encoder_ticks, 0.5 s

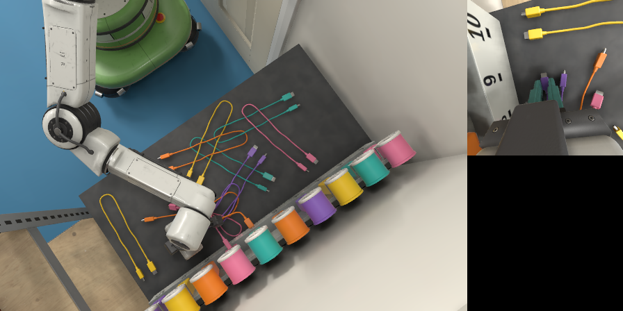R joints 54 60 -90 81 43 -90 118, 902 -236 24, 9 -29 -95, -100 -2 -9, 15. Torso joints 440. Base. Camera 877 -49 1124, -8 6 -100, 58 81 0
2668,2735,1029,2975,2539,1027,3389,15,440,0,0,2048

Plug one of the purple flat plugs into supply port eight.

2727,2762,1009,3109,2551,977,3351,0,439,0,0,2048
